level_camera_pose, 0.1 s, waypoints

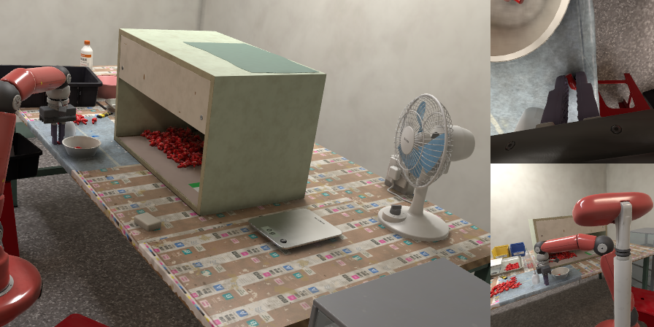R -559 723 1877, 0 100 0, -77 0 -63, 11. Camera 734, 4 36 93, 99 -12 0
R360681719500600500423500437011

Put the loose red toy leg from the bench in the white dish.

R360681719501600499423500436007
